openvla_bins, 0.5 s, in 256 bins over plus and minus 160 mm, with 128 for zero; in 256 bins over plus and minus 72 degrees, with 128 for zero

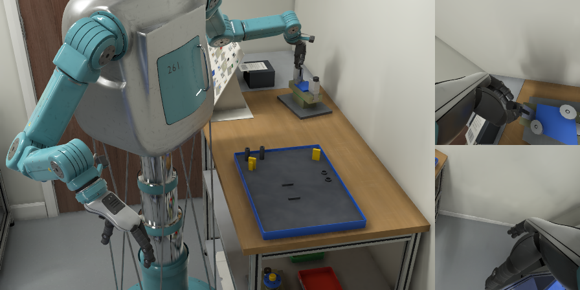R -189 217 1176, 1 85 52, 86 26 -44, 96, tips 15 -12 123, 21 106 124, 4 106 125. L 318 -322 2219, 2 86 51, -36 48 -80, 23, tips 16 -28 124, 24 -66 125, 6 -66 125. Base. Camera 1888, -1 -85 -52

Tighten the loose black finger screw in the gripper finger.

128 128 128 128 128 128 255 128 128 128 128 128 128 128 128 128 128 128 128 128 90 105 68 128 128 128 128 127 128 129 127 128 128 128 128
